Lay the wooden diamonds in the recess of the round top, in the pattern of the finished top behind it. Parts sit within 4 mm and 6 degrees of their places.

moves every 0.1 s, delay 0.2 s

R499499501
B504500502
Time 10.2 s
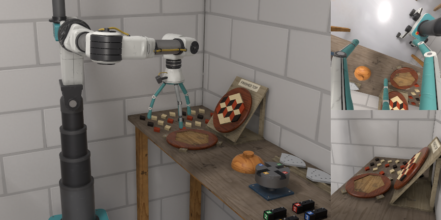C518 R505639668500600500472500596175t500404700i583548700m417548700e451556600

B515499506
B529499511
B542499516
B552499520
B558499523
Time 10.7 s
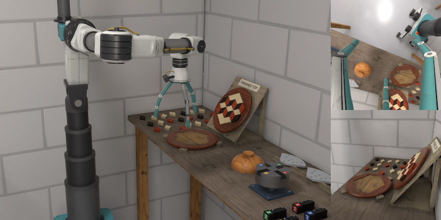C518 R515638673500600500469500595175t500404700i583548700m417548700e459556602

B559499524
B556499522
B550499520
B541499516
B528499511
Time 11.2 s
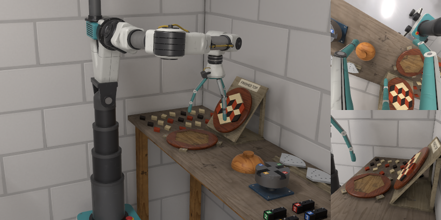C518 R550639693499600500461500592175t500404700i583548700m417548700e499555617

B514500506
hold
hold
hold
hold
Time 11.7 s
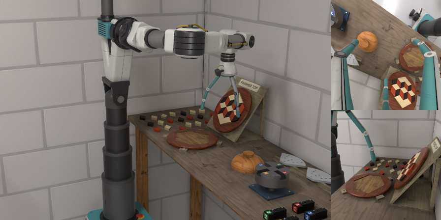C518 R561639700500600500459500591175t500404700i583548700m417548700e516556625

hold
hold
R491502510t500501500i499500500m501500500
R485505517t500507500i494497500m506497500
R485505517t500512500i490494500m510494500
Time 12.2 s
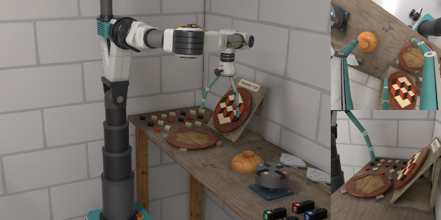C518 R560639700500600500459500591175t500404700i583548700m417548700e516556625

Rt500511500i490494500m510494500
R495500505t500511500i491494500m509494500
Rt500511500i491494500m509494500
Rt500511500i491495500m509495500
Rt500511500i490495500m510495500
